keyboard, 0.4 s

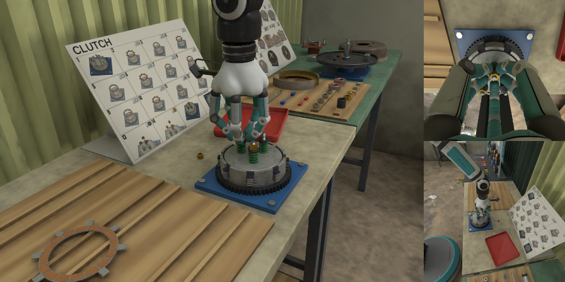R 41 298 611, 0 100 0, 100 0 7, 20, tips 0 -18 146, 17 -6 147, 11 15 147, -10 15 146, -17 -6 146. Camera 398, -3 45 89, 100 6 0

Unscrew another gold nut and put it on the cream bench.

> s1 e7 x1
